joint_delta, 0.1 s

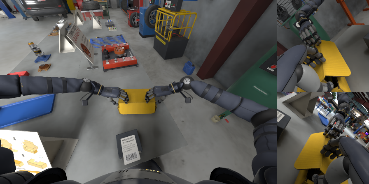R joints 59 52 -72 101 123 -52 -67, 463 -90 928, -2 38 -93, -5 92 38, 54, tips 15 12 125, 21 82 126, 4 81 126, -12 82 122, -28 84 109. L joints 101 51 -129 104 -11 34 79, 456 107 928, -1 -38 -93, 0 93 -38, 53, tips 15 -14 125, 21 -80 125, 4 -84 126, -13 -81 122, -27 -83 109. Torso joints 701. Base. Head 0 49. Camera 128 0 1410, 66 0 -76, 0 -100 0

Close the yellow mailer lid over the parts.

R505499501498501496504500t500500500i500500500m500500499r500500500l500500500 L507499499498500504505501t500502500i500500500m501504499r500499500l500499500 B500500500 E501500
